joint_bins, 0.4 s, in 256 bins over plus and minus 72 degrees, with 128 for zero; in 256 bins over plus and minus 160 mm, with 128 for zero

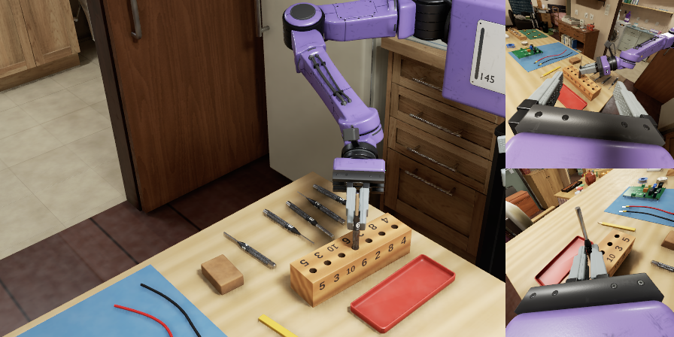R joints 89 48 73 114 3 35 72, 590 -47 111, 74 54 -40, 59 -81 0, 11. L joints 141 93 41 138 -48 -25 148, 449 147 254, 51 -83 -24, -86 -52 -2, 94. Torso joints 733. Camera 1359 525 862, -56 -62 -55, -71 70 -6

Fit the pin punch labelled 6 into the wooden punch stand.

122 127 129 126 121 127 131 0 128 128 128 128 128 128 128 255 128
